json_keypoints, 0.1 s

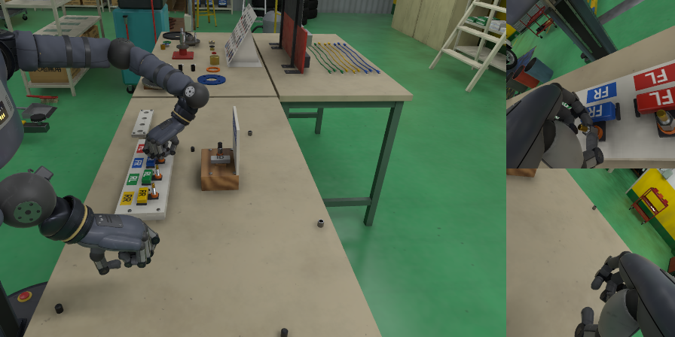R 399 -419 124, 6 1 -100, 96 26 6, 15, tips 17 26 106, 17 68 108, 7 44 74, -10 40 66, -21 39 59. L 464 91 38, -6 -1 -100, 96 26 -6, 3, tips 18 -33 107, 18 -58 108, 7 -45 63, -10 -43 56, -22 -42 51. Base. Camera 475 -926 621, 22 82 -52, 97 -24 3
{"right": {"points": [391.9, -420.4, 243.5, 382.5, -423.6, 122.7, 416.0, -414.7, 124.8], "thumb": [17.2, 25.9, 106.2], "index": [17.5, 67.6, 107.7], "middle": [6.6, 43.6, 73.8], "ring": [-9.8, 40.1, 65.9], "little": [-21.2, 38.7, 59.2]}, "left": {"points": [471.0, 92.4, 157.7, 475.2, 94.1, 37.2, 452.9, 88.0, 38.5], "thumb": [17.8, -33.2, 106.5], "index": [18.3, -58.0, 108.1], "middle": [6.5, -44.6, 62.6], "ring": [-10.2, -42.7, 56.2], "little": [-21.7, -41.6, 51.3]}, "base": [0.0, 0.0, 0.000]}

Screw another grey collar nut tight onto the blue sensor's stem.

{"right": {"points": [392.0, -420.5, 243.5, 382.8, -423.7, 122.7, 415.9, -414.9, 124.8], "thumb": [17.2, 25.2, 107.0], "index": [17.5, 67.5, 107.6], "middle": [6.6, 43.3, 73.4], "ring": [-9.9, 40.2, 65.8], "little": [-21.0, 38.7, 59.2]}, "left": {"points": [470.5, 93.8, 157.5, 475.2, 96.8, 36.9, 452.8, 85.1, 38.4], "thumb": [17.8, -31.2, 106.5], "index": [18.3, -60.0, 108.1], "middle": [6.5, -44.6, 62.5], "ring": [-10.3, -41.3, 56.1], "little": [-21.3, -41.6, 51.3]}, "base": [-0.2, 0.0, 0.000]}
